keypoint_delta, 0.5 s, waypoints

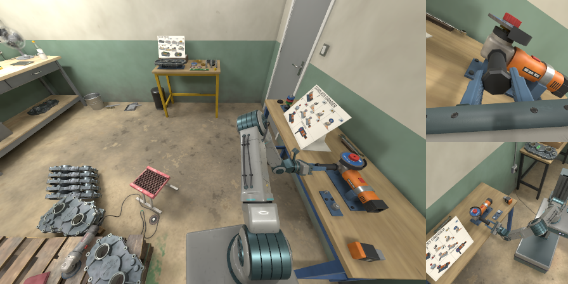R 565 630 455, 100 2 -2, -1 -56 -83, 36. Base. Camera 704, 0 70 72, 100 0 0

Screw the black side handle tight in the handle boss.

R501500502500444486499546506 B499500500
